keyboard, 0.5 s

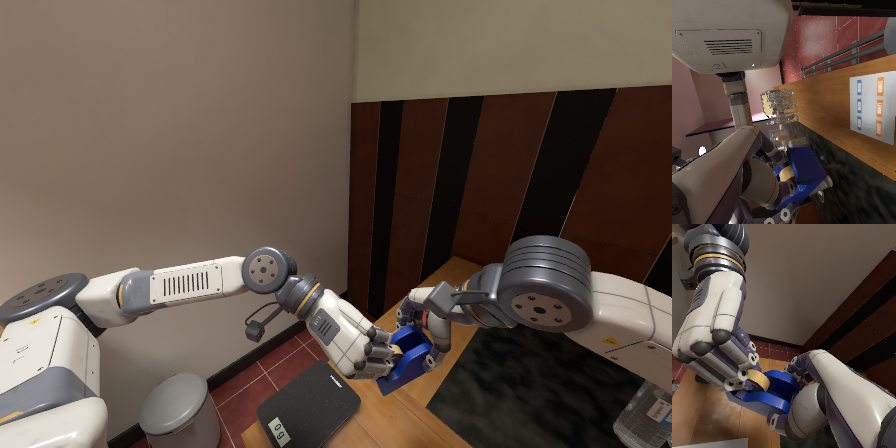R 130 339 289, -15 99 -4, -31 0 95, 46, tips 15 17 124, 21 78 125, 4 78 125, -12 78 122, -28 74 109. L 74 342 271, 78 58 25, -30 -1 95, 5, tips 15 -30 124, 16 -55 125, 6 -44 71, -10 -41 63, -21 -40 56. Base. Camera 680, 0 39 92, 100 0 0

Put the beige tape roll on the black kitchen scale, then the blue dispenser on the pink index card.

R> x15 L> a2 r7 s1 x5 middle 0 0 -4 ring 0 0 -4 little -1 -1 -3
